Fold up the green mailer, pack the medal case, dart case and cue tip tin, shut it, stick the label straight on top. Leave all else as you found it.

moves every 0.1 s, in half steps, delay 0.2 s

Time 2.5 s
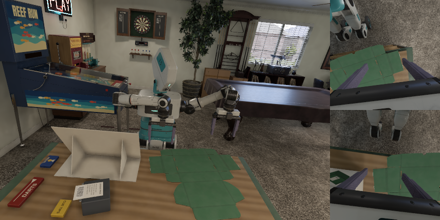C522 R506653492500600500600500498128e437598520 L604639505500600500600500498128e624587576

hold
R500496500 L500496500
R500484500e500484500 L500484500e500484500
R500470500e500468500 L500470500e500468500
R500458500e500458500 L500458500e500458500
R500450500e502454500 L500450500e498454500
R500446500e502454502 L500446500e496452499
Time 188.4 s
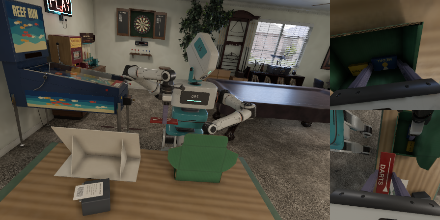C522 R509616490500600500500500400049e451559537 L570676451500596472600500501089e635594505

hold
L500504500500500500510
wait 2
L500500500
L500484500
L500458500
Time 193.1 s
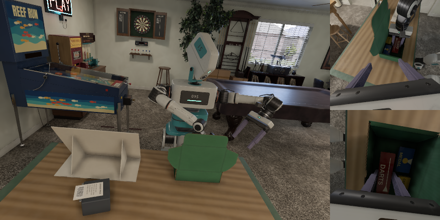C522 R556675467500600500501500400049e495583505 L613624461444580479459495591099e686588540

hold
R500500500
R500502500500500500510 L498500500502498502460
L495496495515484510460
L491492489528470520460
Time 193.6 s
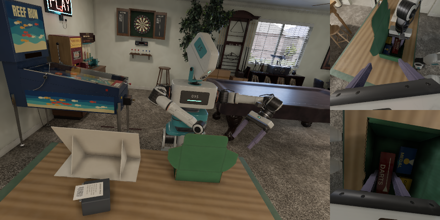C522 R556677467500600500501500400049e495584505 L613624461443580479459495591099e686588540

R500500500 L488490486533464525500
R500494500 L488490486533464527468
R500470500 L490490487535464525500
R500444500 L490490487537466525500
R498422502 L488490486537468523500
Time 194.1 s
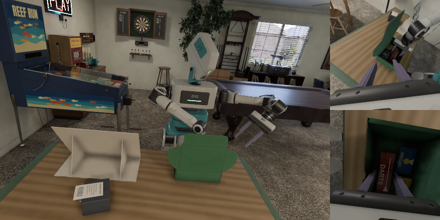C522 R556676467500600500501500400059e495584505 L610622458434573482440462571059e685589538

R494408503 L488490486537468523500
R471404508498500500500 L490490487539468523500
R444412511494500499500e437442532 L490490487539470523500
R416432507490500497500 L488488486541472522500
R397452500489500494500 L488488486541472522500
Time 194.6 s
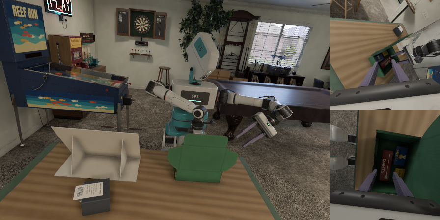C522 R551653469500600498501498400059e490573508 L607619455423562485436429530050e683590535

R391464487491500493500 L488490486543474522500
R390466477495500493500 L490490487544476520500
R394464466499500494500 L492490487546476520500e488494486
R401464453501500492500e454508526 L490490487546476520500e489498489
R418464435507500491500 L490488487546478520500e488506484
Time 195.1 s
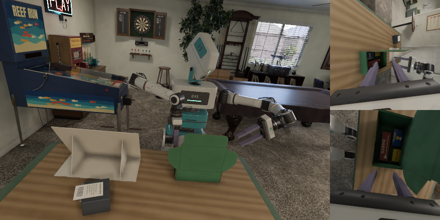C522 R523640466507599489501489401059e463567520 L604616451415551489451415482050e680591531

R438466421511500491500 L492490487546482520500e486504486
R472476426511500493500 L494492487538486515500e486504486
R496482437509500493500 L495494491529490512500e489504489
R507486444507498495500 L495492495525490509500
R509488451507498495500 L495494493527490510500
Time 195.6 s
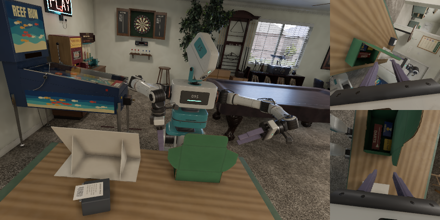C522 R507631448516599497501497400059e463570519 L602613447409540492472424441050e676591527

R506494471 L493492489537490513500
L492492487546488516500
L487488488550488519500
L489488489552488519500
L492490487552490517500
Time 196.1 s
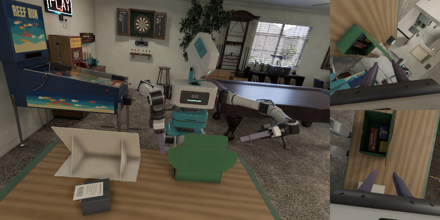C522 R508629440519598502502501400059e477574511 L600611445405530495487447416050e673593523

L492488485552492515500
R500500500 L490488487552492515500
L491490489547494514500
L495494491527496510500
hold
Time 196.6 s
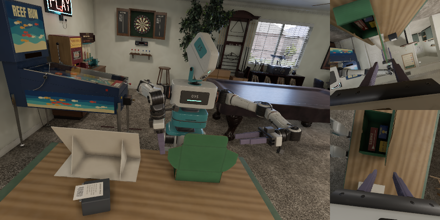C522 R508629440519598501501501400059e477574511 L597608441401517499500493400050e666595518

hold
hold
R520516501500500500491 L479504503
R540534501 L457506504
R548540502500502500500 L447508501
R544536502 L448508499
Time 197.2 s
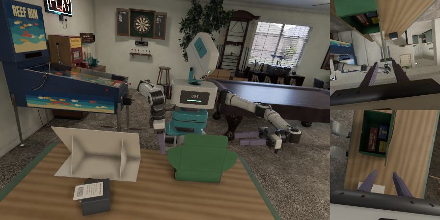C522 R510631440519598501501501400059e477574511 L595608441401514499501501400050e664596517

R528522500 L447508501
L452508500
R500500500 L470504500
hold
L500500500
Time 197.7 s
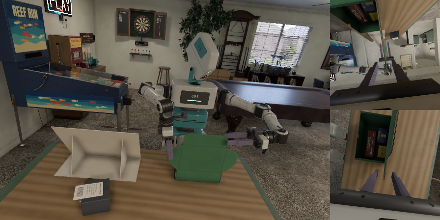C522 R519638440519598501501501400050e479577509 L581610441401514499501501400050e662597516

hold
hold
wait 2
R498500502
hold
hold
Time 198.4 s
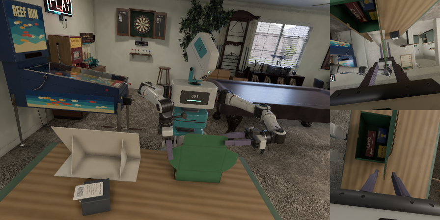C522 R519638440519598501501501400050e479577509 L579610441401514499501501400050e662597515

hold
R500500500500500500460 L500500500500500500460
R500500500500500500460 L500500500498500500460
R500500500500500500460 L500500500498500500460
R500500500500500500460
R500500500500500500473
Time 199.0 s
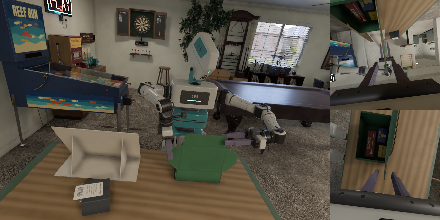C522 R518638440519598501501501400037e478577510 L579610441401514499501500400050e662597515

L500500500502500500467
hold
L500500500500500500500
L499500504486500500500
L500500514466500499500e526498516
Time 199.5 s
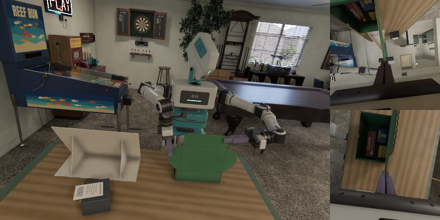C522 R518638440519598501501501400002e478577510 L579610441401514498502501400002e662597515

L501504522442500498500e543506528
L500510530422502498500e550516537
L500516532407502498500
L500526532397502498500
L500532528391502498500
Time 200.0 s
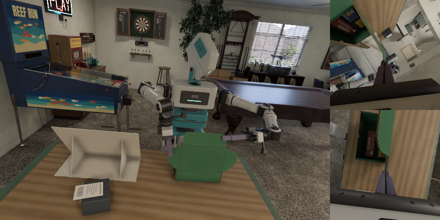C522 R518638440519598500501500400002e478577510 L579611446401512491502453412002e671599522

L499538522389504497500
L500540514391504498500
L499540506395502498500
L498538500404502497500
L499532496418502497500e476542495
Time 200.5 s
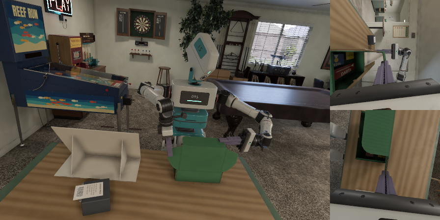C522 R518638440519598500501500400002e478577510 L579620452401500484501400494002e678615531

L499524494438502498500
L499514496460502497500
L498508500478500497500
hold
hold
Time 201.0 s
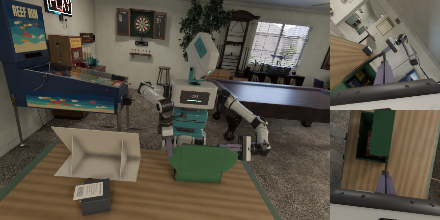C522 R518638440519598500501500400002e478576510 L579627450401493486499414550002e673626530

L500502500498502498500
hold
hold
hold
L499490504524502499540
L499478506548502500540
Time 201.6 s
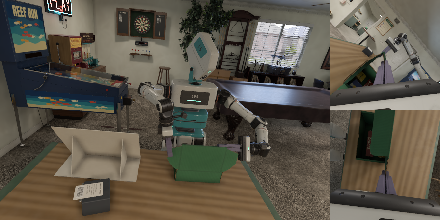C522 R518638440519598500501500400002e478577510 L579627450401492485499415552002e673627530

L501468506557502499540
L510460503555502499540
L544462506548500500523
L580464509538500499500
L603480512519502494500
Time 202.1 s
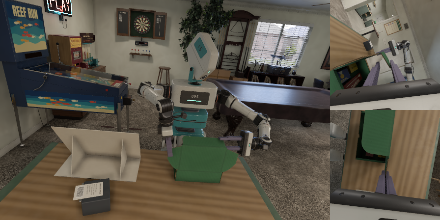C522 R518638440519598500500500400002e478577510 L581619452401499484500401511044e679617532

L607496512497502490500
L582510505479504477500
L549516494467508463500
L522518489461512457500e491464479
L510520487461514457500e487466476
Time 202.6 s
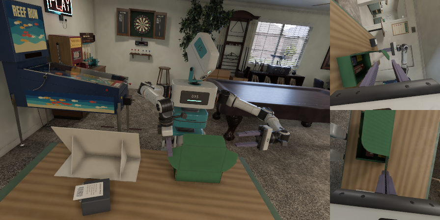C522 R518638440519598500500500400002e478577510 L605617454402509485490401505050e685611538

L508518487463516459500e487466480
L508518489463518459500e485470478
L509516491465520459500e483470476
L509514491467524459500
L509514491467526459500
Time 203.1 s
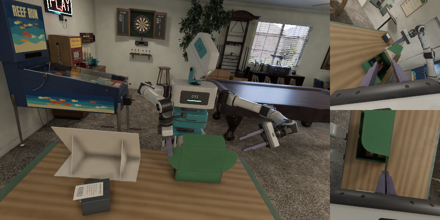C522 R518638440519598501501500400002e478577510 L609622451410542489457420542050e681602532

L509514493469528460500
L509512493473530460500
L509510493475534462500
L507510491477536463500
L506510489479538463500
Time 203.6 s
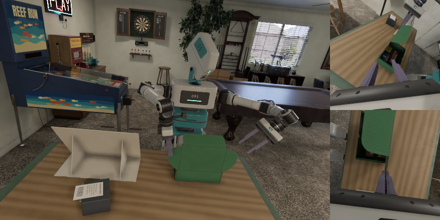C522 R518638440519598501500500400002e478577510 L611626449430571492448457574050e675594526

L502510488481540463500
L500508486483542463500
L498506482485544464500
L493508479488544466500
L477518479492540469500
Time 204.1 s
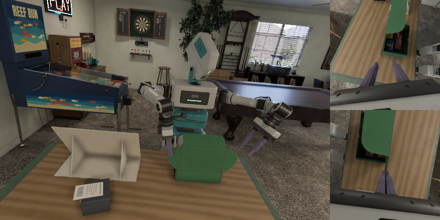C522 R518638440519598501500500400002e478577510 L612628446456590498472488595050e663586517

L462530481494534473500
L451538487496522483500
L448542495497508494500
L468528498498502498500
hold
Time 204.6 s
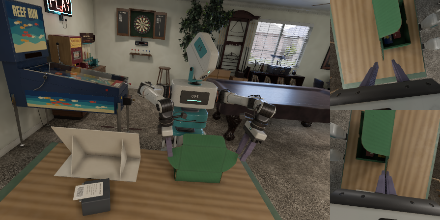C522 R518638440519598501501500400002e478577510 L605634441480598502504499600050e644583509

L498500500
hold
L500500500500500502460
L500500500500500502460
L500500500500500500460
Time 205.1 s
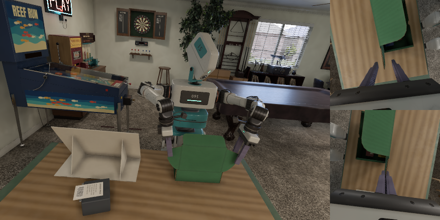C522 R518638440519598501501500400002e478577510 L600638441481598502505499600050e642585508

hold
L500498500500500500460
hold
hold
hold
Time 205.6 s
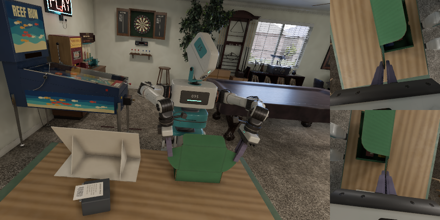C522 R518638440519598501501501400002e478577510 L600638441481598501505499600010e642585508

hold
hold
R500500500500502500500 L500500502500496500500
R501500506498514500500 L501500510498478500500
R502500516498532500500 L501500522496456499500
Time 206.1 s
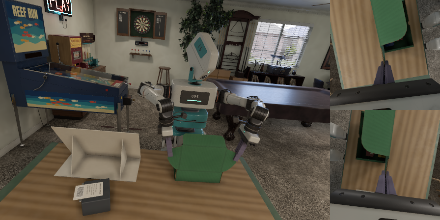C522 R518638440519598501501500400002e478577510 L600638441481598501505499600002e642585508

R508500527498558500500 L496502532498432500500e561486526
R513500536498580500500e455458536 L489502537498416500500e553482529
R521502541496592497500e471444538 L481502538496408501500
R527504540496596497500e487444537 L475504539494406503500
R531506538493592495500e504446529 L469506536491406505500
